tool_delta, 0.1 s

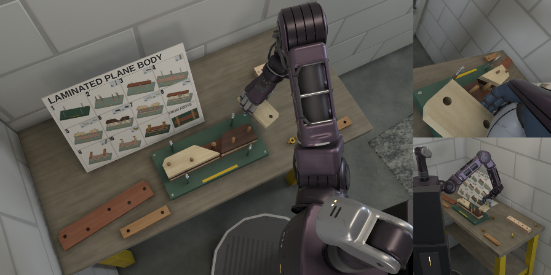R 165 1029 489, 0 100 1, -73 0 -68, 53, tips 12 4 105, 18 70 105, 3 70 105, -11 70 102, -23 67 92. Base. Camera 1177, 1 94 35, 100 -1 0

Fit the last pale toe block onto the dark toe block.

R502513491499501480485t500526497i500484498m500492499r500496500l500500500 B500500500
